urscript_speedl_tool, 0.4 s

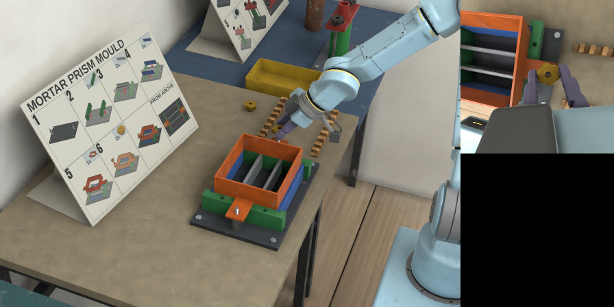R 133 995 1318, -62 78 3, 5 1 100, 32. Camera 1893, 1 63 78, 100 -2 0

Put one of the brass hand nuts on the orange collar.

speedl(in_tool([-0.007, -0.002, 0.007, 0.00, 0.00, 0.00]), a=5)
rq_move(181)
